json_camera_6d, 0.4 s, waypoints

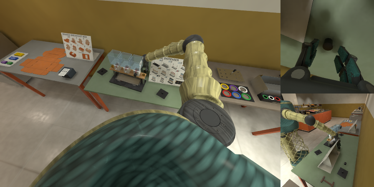R 58 -310 1200, 2 22 97, -100 -3 3, 56. Base. Head -34 57. Camera 1637, 0 -54 -84
{"arm": {"position": [0.058, -0.310, 1.200], "rotation": [-0.036, 0.974, -0.224, -0.999, -0.031, 0.029], "gripper": 0.056}, "base": [0.000, 0.000, 0.000], "head": [-0.599, 0.999]}

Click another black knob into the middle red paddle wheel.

{"arm": {"position": [0.058, -0.293, 1.222], "rotation": [-0.036, 0.974, -0.226, -0.999, -0.031, 0.028], "gripper": 0.056}, "base": [0.000, 0.000, 0.000], "head": [-0.597, 0.999]}
